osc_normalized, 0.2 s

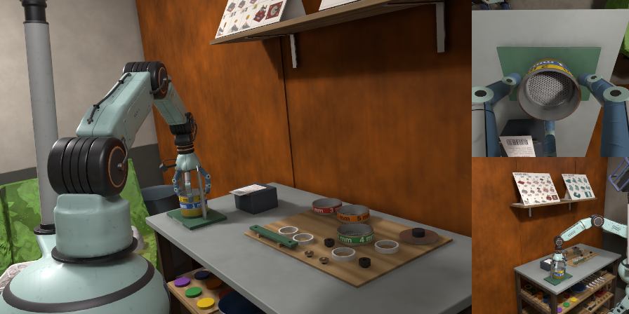R 402 505 91, 1 0 -100, 51 86 1, 98, tips 0 -59 147, 49 27 147, -49 27 147. Base. Camera -178 -878 498, 48 86 -19, 85 -50 -12

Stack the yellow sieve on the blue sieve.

[0.000, 0.000, 0.000, 0.000, 0.000, 0.000, -0.49, 0.000, 0.013, 0.001, 0.000, 0.000, 0.000, 0.000, 0.000, 0.000, 0.000, 0.000, 0.000]
